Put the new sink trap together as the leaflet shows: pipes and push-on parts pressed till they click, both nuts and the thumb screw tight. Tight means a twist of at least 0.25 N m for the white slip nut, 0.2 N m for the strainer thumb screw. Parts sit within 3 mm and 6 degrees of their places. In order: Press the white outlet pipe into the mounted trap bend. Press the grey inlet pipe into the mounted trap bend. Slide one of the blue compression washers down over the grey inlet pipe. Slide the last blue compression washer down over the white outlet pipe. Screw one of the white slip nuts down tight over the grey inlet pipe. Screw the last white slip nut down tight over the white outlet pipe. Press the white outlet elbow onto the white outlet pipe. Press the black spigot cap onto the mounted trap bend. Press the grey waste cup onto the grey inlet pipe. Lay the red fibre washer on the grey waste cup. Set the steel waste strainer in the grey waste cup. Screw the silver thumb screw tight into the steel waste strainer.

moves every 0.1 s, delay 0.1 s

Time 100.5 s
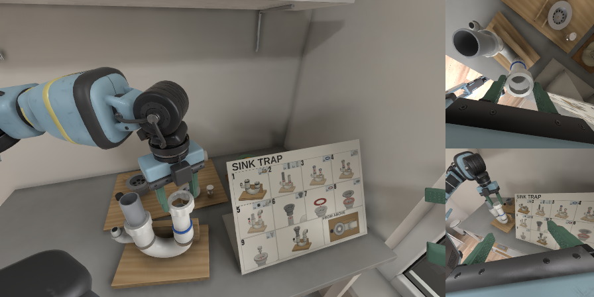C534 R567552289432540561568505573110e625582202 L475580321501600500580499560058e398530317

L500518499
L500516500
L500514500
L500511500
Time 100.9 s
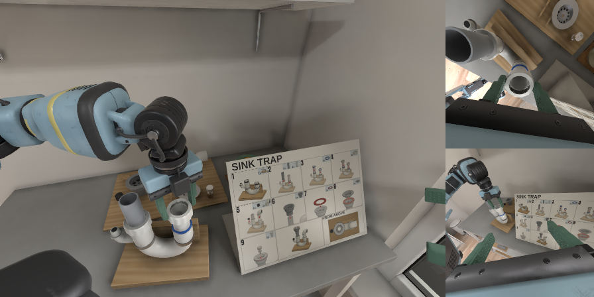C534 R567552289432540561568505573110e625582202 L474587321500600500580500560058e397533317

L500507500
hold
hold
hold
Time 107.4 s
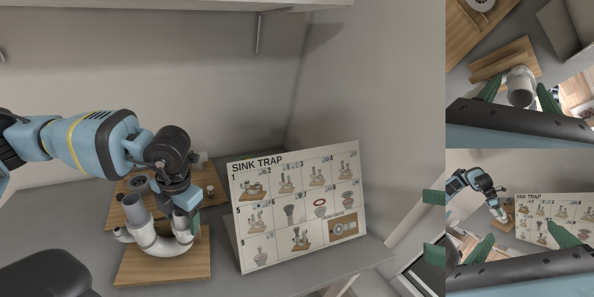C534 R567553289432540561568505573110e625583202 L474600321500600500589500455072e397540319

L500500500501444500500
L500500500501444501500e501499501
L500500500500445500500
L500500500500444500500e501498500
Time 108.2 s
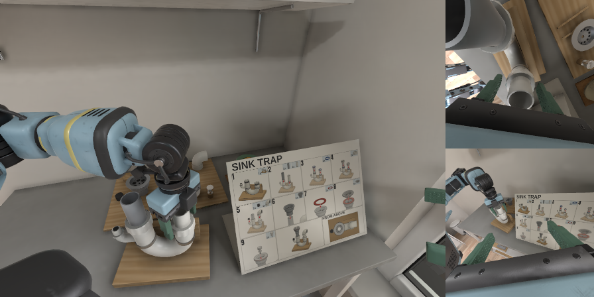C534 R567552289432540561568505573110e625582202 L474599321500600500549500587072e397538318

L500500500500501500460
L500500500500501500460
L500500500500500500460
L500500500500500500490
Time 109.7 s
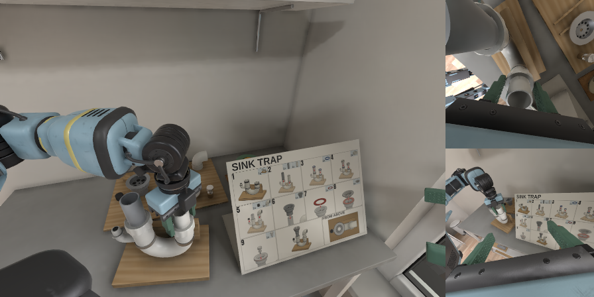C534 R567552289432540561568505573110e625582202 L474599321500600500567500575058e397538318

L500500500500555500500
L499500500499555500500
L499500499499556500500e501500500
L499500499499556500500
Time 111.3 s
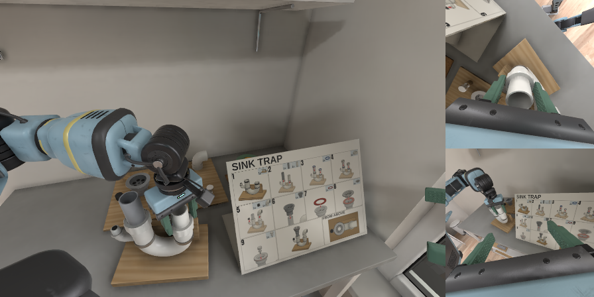C534 R567552289432540561568504573110e625582203 L474600321501600501420501440058e397540318

L500500500499556501500e502501501
L500500500499556501500
L500500500499555501500e503499501
L500500500499555501500
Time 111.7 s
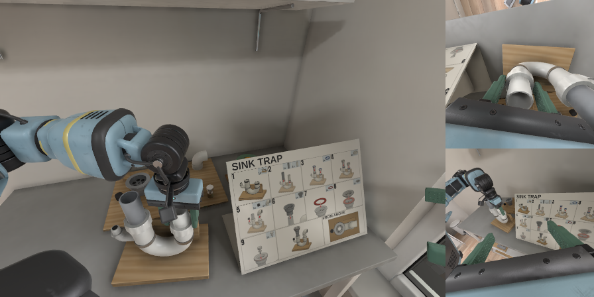C534 R567552289432540561568505573110e625582202 L474599321501600500402501519058e397540318

L500500500499556501500
L501500500500556501500e501499501
L501500500500552501500
L501500499500532500500
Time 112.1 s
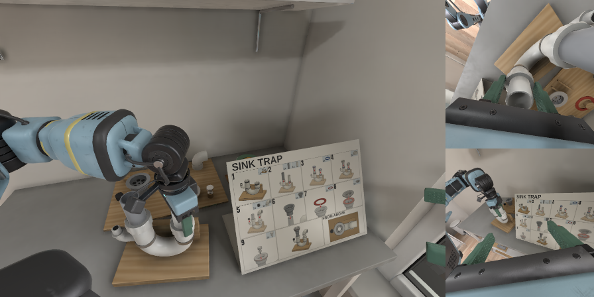C534 R567552289432540561568505573110e625582202 L474600321500600500448500585058e397541318

L500500499500512500500
hold
hold
L500500500500499501514
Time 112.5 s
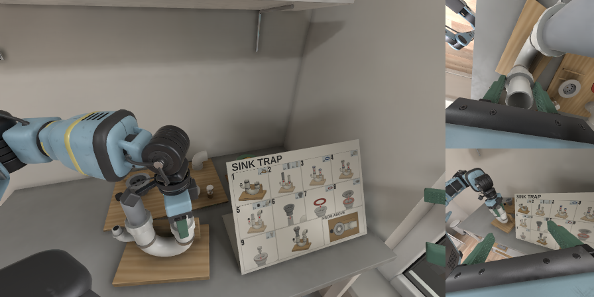C534 R567552289432540561568505573110e625582202 L474600321501600500465500594058e397541318

hold
L500500500500500500500
hold
L500500500500496500500
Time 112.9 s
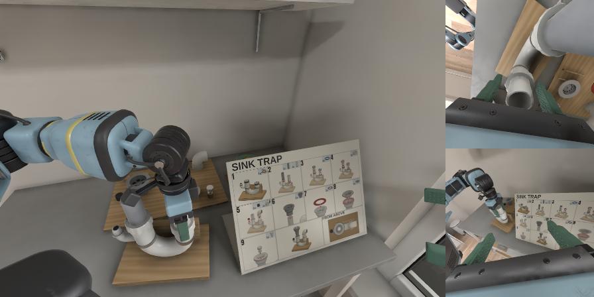C534 R567552289432540561568505573110e625582202 L474600321500600500465500594072e397541318

L500500500500477500500
L500500500500456500500e501498500
L500500500500446500500
L500500500500445500500
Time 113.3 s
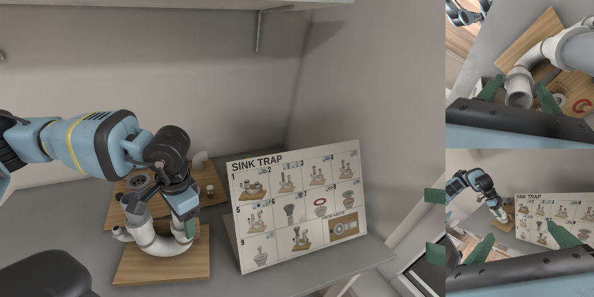C534 R567552289432540561568505573110e625582202 L474600321500600500428500570072e397541318

L500500500501445500500e500498500
L500500500501444500500
L500499500500444500500
L500500500500445500500e500498500
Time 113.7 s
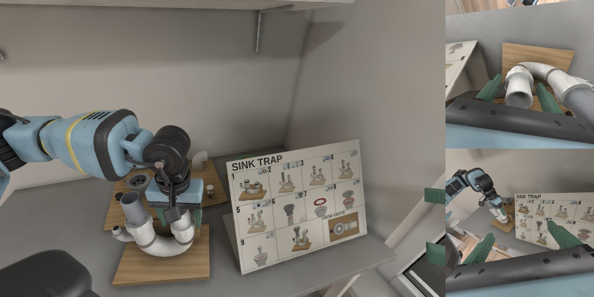C534 R567552289432540561568505573110e625582202 L474600321500600500400500493072e397540318

L500500500500445500500
L500500500501444500500
L500500500501444500500e501499500
L500500500500444500500
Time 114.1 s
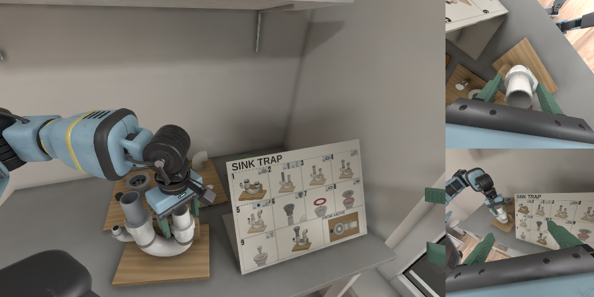C534 R567552289432540561568505573110e625582202 L474600321500600500438500422072e397540318

L500500500500444500500e501498500
L499501500500445500500
L500500500501445500500
L500499500501444500500e501498500
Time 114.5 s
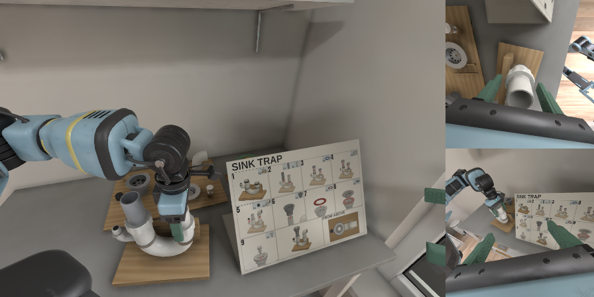C534 R567552289432540561568505573110e625582202 L474600321500600500516500401072e397540318

L500500499500444500500
L500500500500445500500e501498500
L500500500501444500500
L500500500501444500500
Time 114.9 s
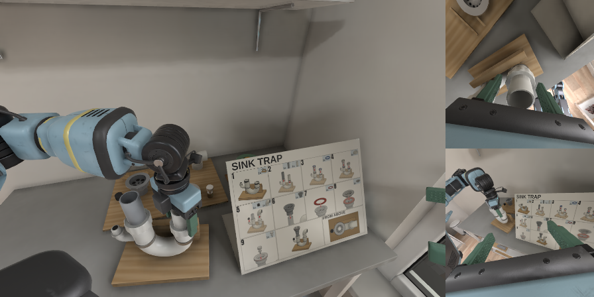C534 R567551288432540561568505573110e625581202 L474599321500600500584500446072e397538318

L500500500501445500500e501498500
L500500500500445500500
L500500500500444500500
L500500500500444500500e502498500
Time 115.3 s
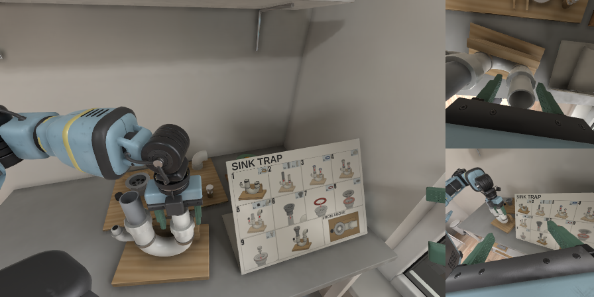C534 R567551289432540561568505573110e625582203 L474599320500600500597500526072e397538318

L500500501501444500500
L500500500501449500500
L500501500500468500500
L500500500500488500500
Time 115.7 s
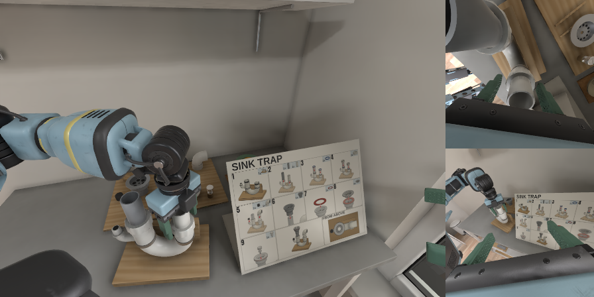C534 R567552289432540561568505573110e625582202 L474600321500600500551500586072e397538318

hold
L500500500500500500460
L500500500500500500460
L500500500500500500460
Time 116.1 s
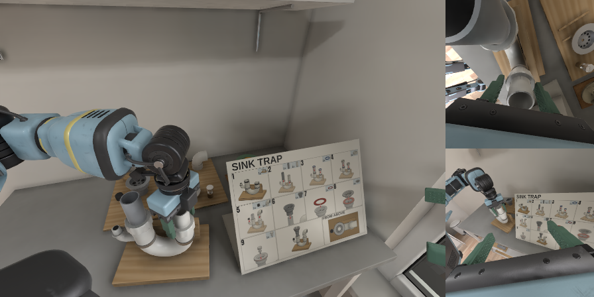C534 R567552289432540561568505573110e625582202 L474600321500600501547499588059e397539318

L500500499499501500490
L500500499499501500490
L500500499500500500490e502497500
Le502496500
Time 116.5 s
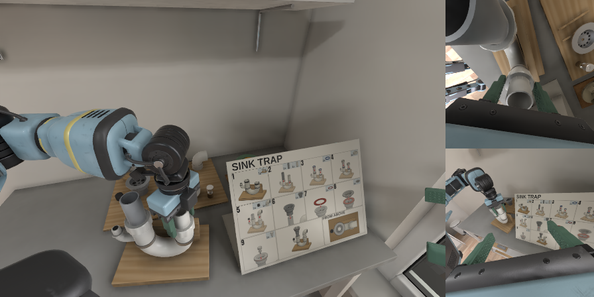C534 R567552289432540561568505573110e625582202 L474600321500600500547499588058e397539318

hold
hold
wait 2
L500500500499523500500
L500500500499546500500
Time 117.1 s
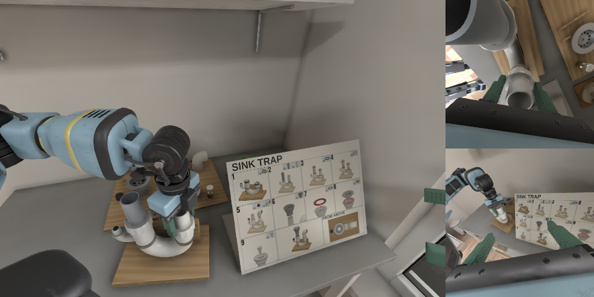C534 R567552289432540561568505573110e625582202 L474600321500600500547499588058e397538318

L500500500499555500500e500499500
L500500499499556501500
L499500499500556501500
L499500499499555501500
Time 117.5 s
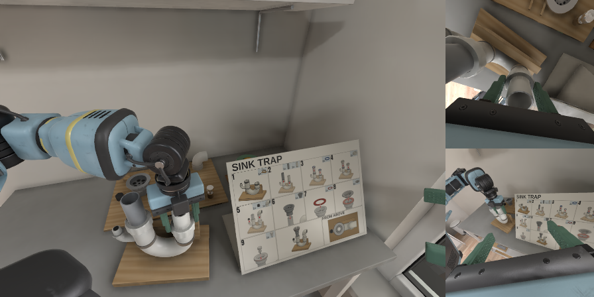C534 R567552289432540561568505573110e625582202 L474600321501600500595499532058e397539318

L499500500499556501500e502501501
L499500500500556501500
L499500500500555501500e502499501
L499500501500556501500
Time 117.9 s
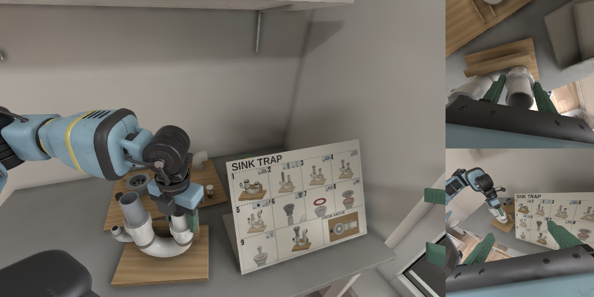C534 R567552289432540561568505573110e625582202 L474600321501600500587499451058e397539318

L499500501500556500500
L499500501500556500500e501500500
L500500500500555500500
L500500500500555500500
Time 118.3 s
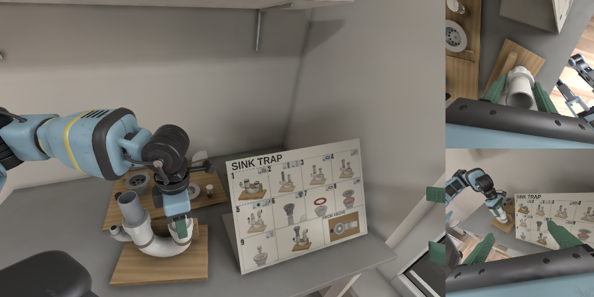C534 R566551288432540561568505573110e625582203 L474599320500600500522500402058e397539318

L500500501500556500500e502500500
L500500501499555500500
L500500501499555500500
L500500500499556500500e500499500
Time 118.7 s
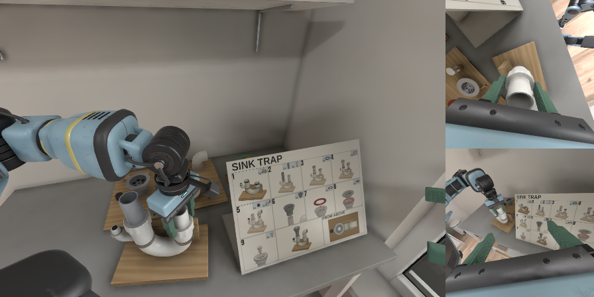C534 R567552289432540561568504573110e625582202 L474600321500600500443500418058e397540318

L500500500499556501500
L500500500499556501500
L500500500499555501500
L500500500500556501500e503500501
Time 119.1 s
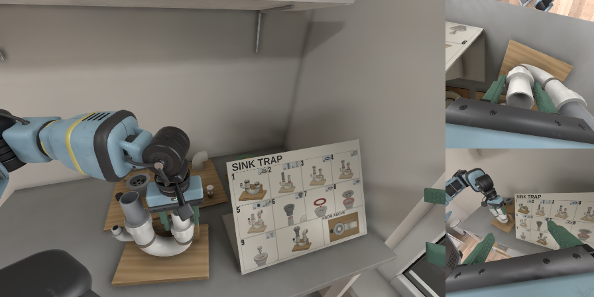C534 R567552289432540561568505573110e625582202 L474600321501600500401501488058e397541318

L501500500500556501500
L501500500500556501500e501497501
L500500500500555501500
L500500500500552500500
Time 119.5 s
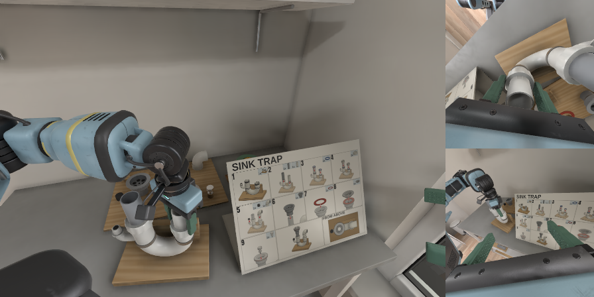C534 R567552289432540561568505573110e625582202 L474600321500600500424500565058e397541318

L500500500500533500500
hold
L501500499
hold
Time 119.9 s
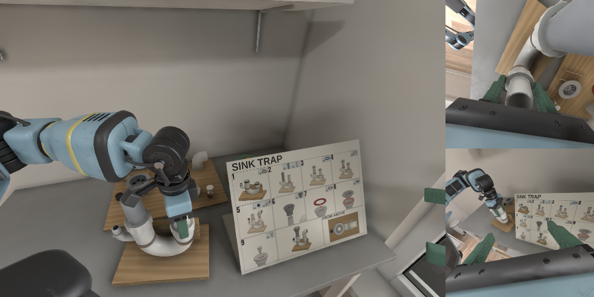C534 R567552289432540561568505573110e625582202 L474601321500600500465500594058e397541318

L501500499500500500514
hold
L500500500
hold
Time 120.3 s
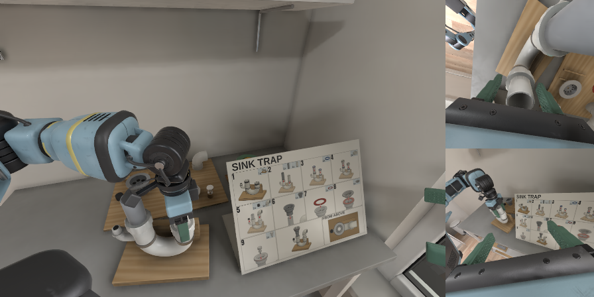C534 R567552289432540561568505573110e625582202 L474600321500600500465500594072e397541318

L499500500500496500500
L500500500500477500500
L500500500500456500500e501498500
L500500500500446500500
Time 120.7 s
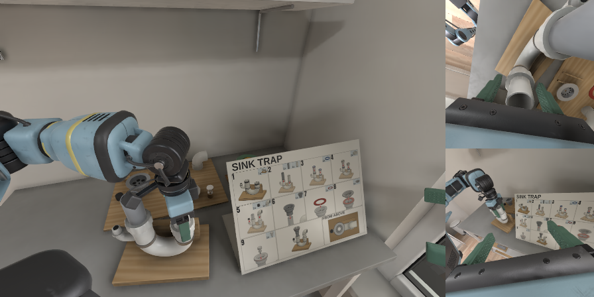C534 R567552289432540561568505573110e625582202 L474601321500600500452500588072e397542318

L500500500500445500500
L500500500501444501500e502497501
L500500500501444501500
L500499500500445500500
